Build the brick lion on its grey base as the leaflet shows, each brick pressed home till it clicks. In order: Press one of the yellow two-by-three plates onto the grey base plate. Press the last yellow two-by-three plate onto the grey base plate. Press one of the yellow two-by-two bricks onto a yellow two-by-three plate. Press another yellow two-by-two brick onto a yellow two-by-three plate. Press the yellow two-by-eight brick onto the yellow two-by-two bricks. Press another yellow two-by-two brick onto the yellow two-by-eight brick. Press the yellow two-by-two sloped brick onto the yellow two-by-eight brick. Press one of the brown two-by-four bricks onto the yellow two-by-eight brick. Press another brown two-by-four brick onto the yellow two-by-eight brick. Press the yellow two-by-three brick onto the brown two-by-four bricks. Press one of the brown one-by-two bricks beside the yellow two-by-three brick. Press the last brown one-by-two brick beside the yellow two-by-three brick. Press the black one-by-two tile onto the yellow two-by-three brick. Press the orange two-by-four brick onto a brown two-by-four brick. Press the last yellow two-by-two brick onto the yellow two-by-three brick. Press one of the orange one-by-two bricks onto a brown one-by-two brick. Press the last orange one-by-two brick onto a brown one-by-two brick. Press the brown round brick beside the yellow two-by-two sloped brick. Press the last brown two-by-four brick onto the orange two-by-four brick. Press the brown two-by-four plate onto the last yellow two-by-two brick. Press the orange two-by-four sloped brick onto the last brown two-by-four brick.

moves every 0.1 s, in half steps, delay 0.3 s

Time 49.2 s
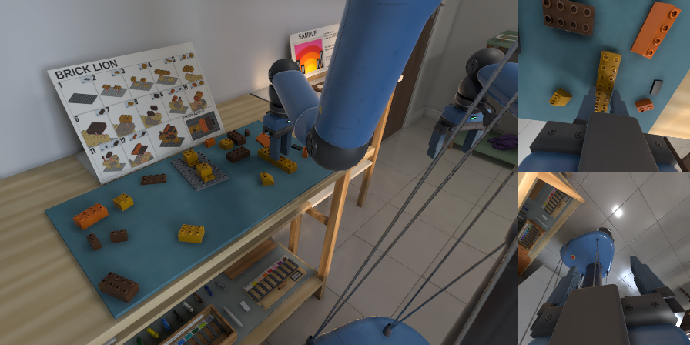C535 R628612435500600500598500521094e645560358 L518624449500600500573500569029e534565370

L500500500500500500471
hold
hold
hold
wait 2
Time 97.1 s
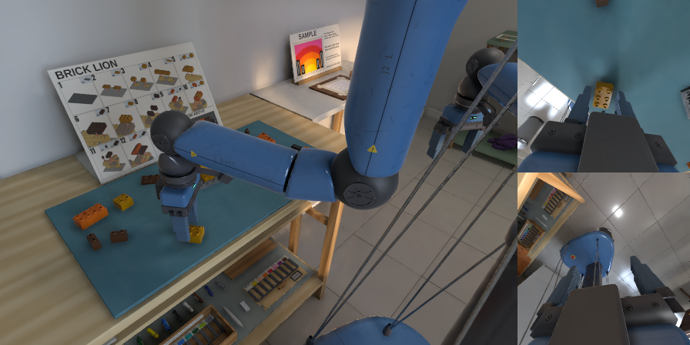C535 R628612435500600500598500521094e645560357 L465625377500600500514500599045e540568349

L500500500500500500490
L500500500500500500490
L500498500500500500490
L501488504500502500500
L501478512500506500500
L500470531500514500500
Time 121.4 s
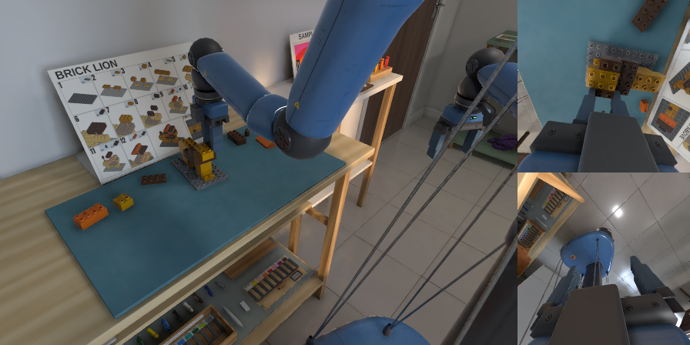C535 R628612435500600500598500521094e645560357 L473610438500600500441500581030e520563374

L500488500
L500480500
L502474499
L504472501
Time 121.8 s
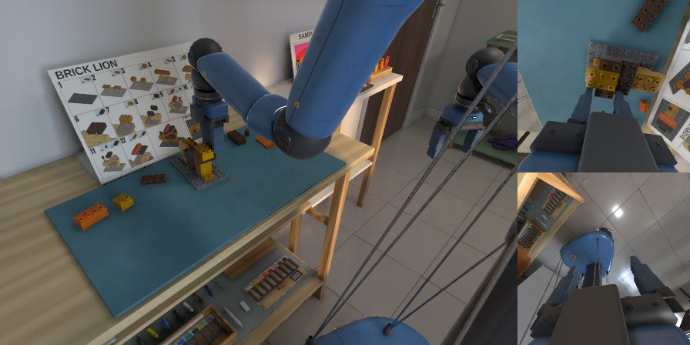C535 R628612435500600500598500521094e645560357 L473610438500600500441500581040e520563374

L515478508500498500500
L530484517500496500495
L552492529500494500500
L571502540500492500500
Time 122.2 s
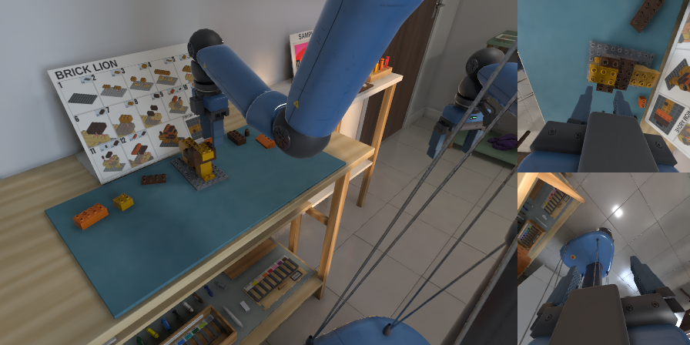C535 R628612435500600500598500521094e645560357 L473604438500600500441500581040e520562375

L581510546500490500500
L586516549500490500500
L589522550502490499500
L588526548501490498500
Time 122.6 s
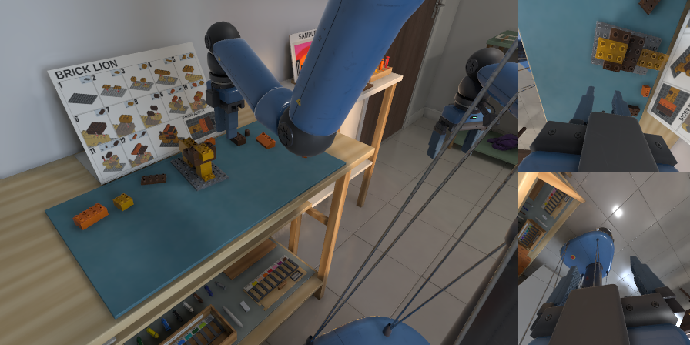C535 R628612435500600500598499521094e645560357 L484603444500600500437500578035e523563377

L588530548499490498500
L589532550500490500500
L589530550502488499500
L586530547502488499500
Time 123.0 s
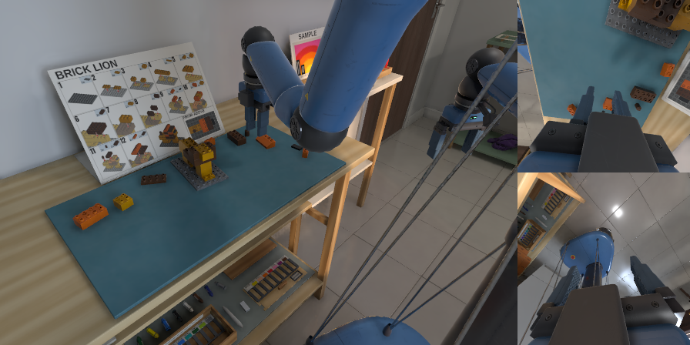C535 R628612435500600500598500521094e645560357 L501607454499600500432500573035e528562380

L576530543500492500500
L566526538499494498500
L547522526501494498500
L527518515502496499500
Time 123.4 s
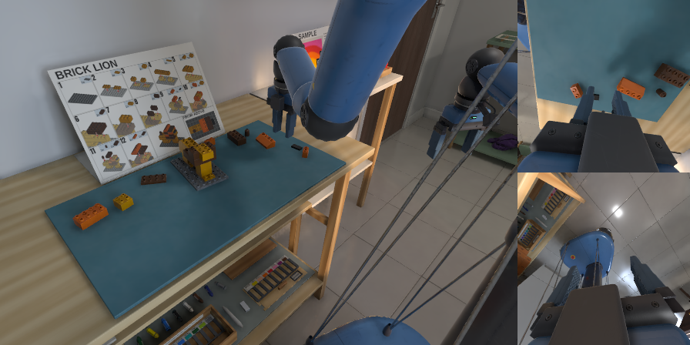C535 R628612435500600500598500521094e645560357 L523615466499600500425500566035e534560387

L512512507
L502506501
L500502500
hold
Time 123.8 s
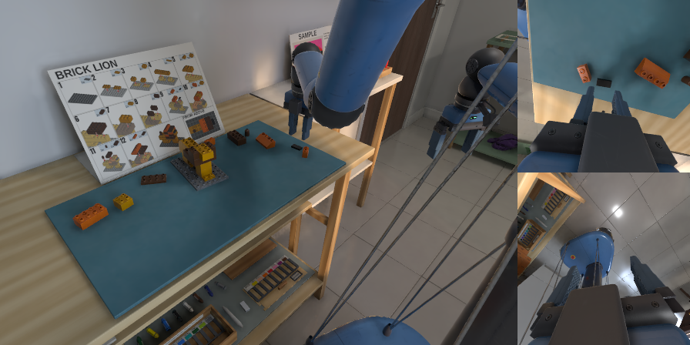C535 R628612435500600500598500521094e645560357 L534620472500600500423500563035e537557393

L500500500
hold
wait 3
L498508501
L498518501
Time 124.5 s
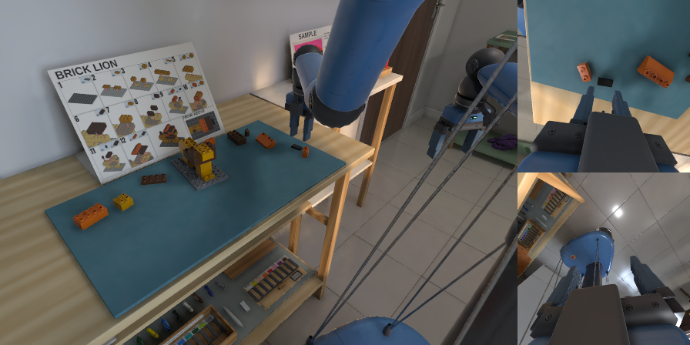C535 R628612435500600500598500521094e645560357 L535621473500600500423500563035e537557393

L498528501
L500534500
L500528500
L500516500
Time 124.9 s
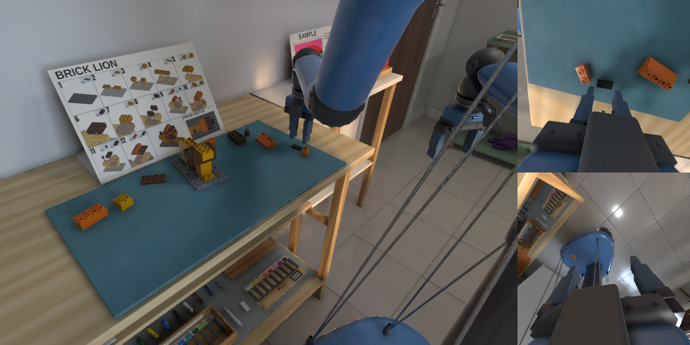C535 R628612435500600500598500521094e645560357 L534623473500600500423500563035e537557393

L500506500
hold
L500500500
L500500500500498500465
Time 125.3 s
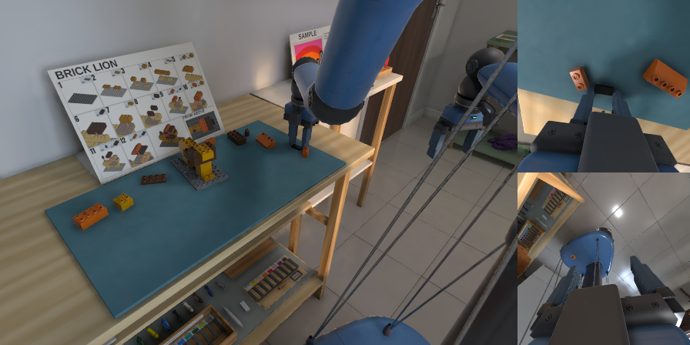C535 R628612435500600500598500521094e645560357 L534629473500600500423500563035e537556394

hold
hold
hold
hold
hold
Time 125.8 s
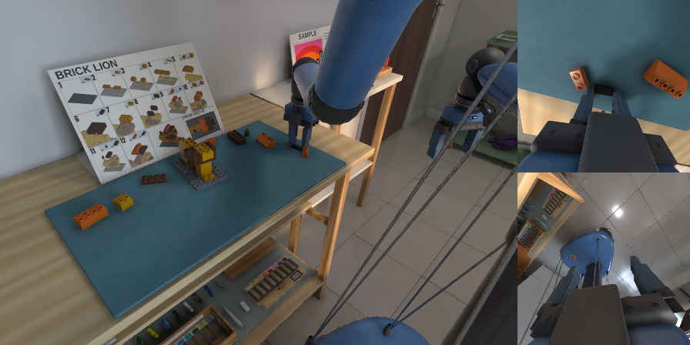C535 R628612435500600500598500521094e645560357 L534629473500600500422500563035e537556394

L499494498500502500500
L497486497500504500500
L489478491500508500500
L479472483500516500500
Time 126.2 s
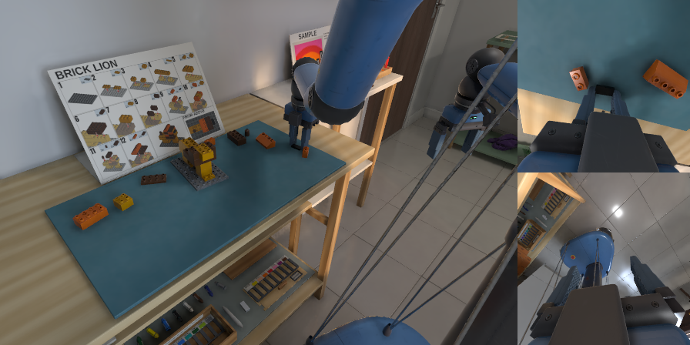C535 R628612435500600500598500521094e645560357 L534629473500600500422500563031e537556394

L469466477500526500500
L461462471500534500500
L456460467500536500500
L456458467498536501500
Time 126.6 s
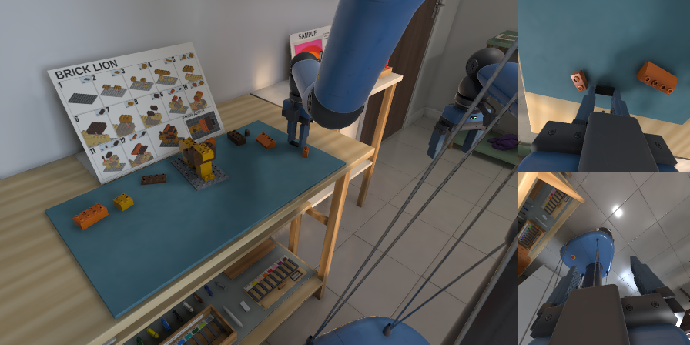C535 R628612435500600500598500521094e645560357 L533626471500600500425500567031e536558391

L456458467498538501500
L456458467500538500500
L456460467500538500500
L456462467498538501500
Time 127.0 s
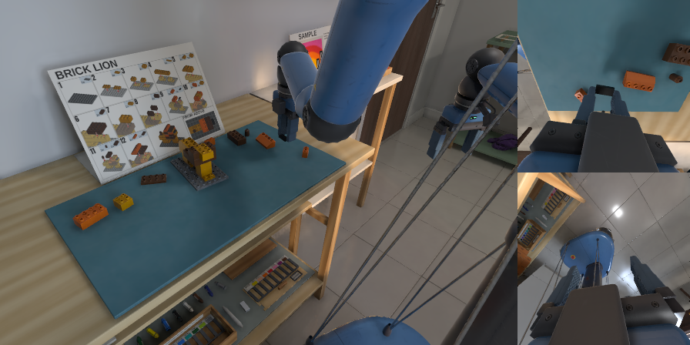C535 R628612435500600500598500521094e645560357 L522616464500600500448500585031e534561385

L456466467498538501500
L454468467500538500500
L454472467500536500500
L456476467498536501500
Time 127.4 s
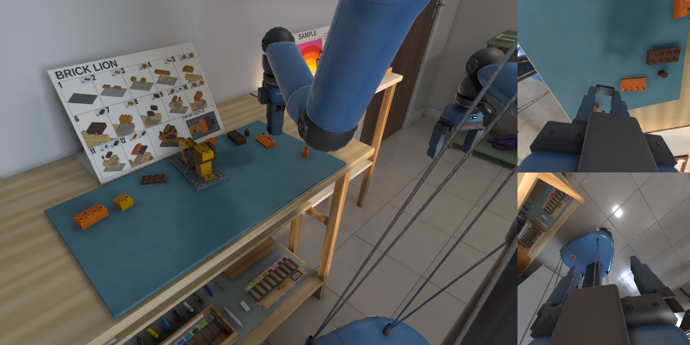C535 R628612435500600500598500521094e645560357 L512607456500600500475500597031e531563380

L456482467498538501500
L456486467500538500500
L456490467501538502500
L456494467501538502500
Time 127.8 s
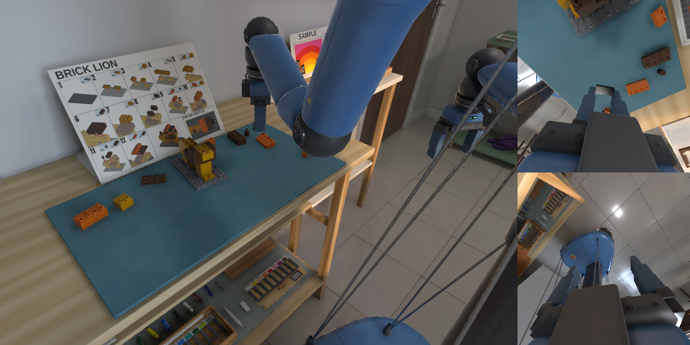C535 R628612435500600500598500521094e645560357 L502600449500600500503500600031e529563377

L456498467500538500500
L456502467498538501500
L456504467498538501500
L456506467500538500500
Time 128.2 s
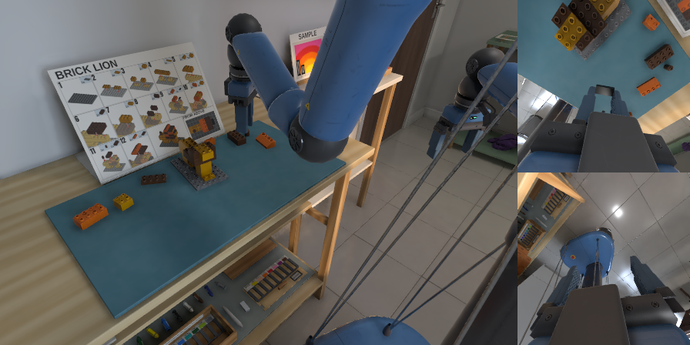C535 R628612435500600500598500521094e645560357 L492598441500600501533500595031e527564373

L456510467500536500500
L456512469501536502500
L461512471501534502500
L466512474500528500500
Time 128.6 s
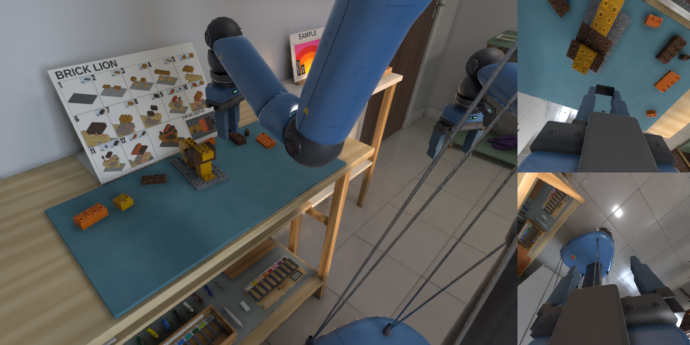C535 R628612435500600500598500521094e645560357 L482599434500600500559500581031e525564371

L476512482500520500500
L487510489500512500500
L495508495498506501500
L498506499
